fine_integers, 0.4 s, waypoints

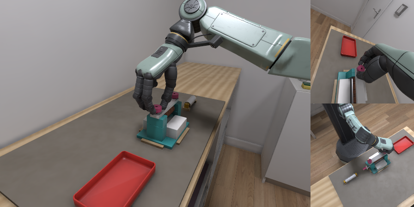R 717 14 128, 0 0 -100, 50 87 0, 21, tips 20 36 148, 31 76 149, 8 76 149, -13 51 67. Camera 522 415 334, 41 -82 -41, -89 -46 2
71666,1392,12836,8118,30312,-5,2107,2023,3583,14831,3073,7634,14927,806,7566,14911,-1339,5062,6735

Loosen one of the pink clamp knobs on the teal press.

71580,1552,12853,2030,31352,30,618,2053,4974,14439,2928,7137,14758,799,6922,14662,-1336,5065,6726
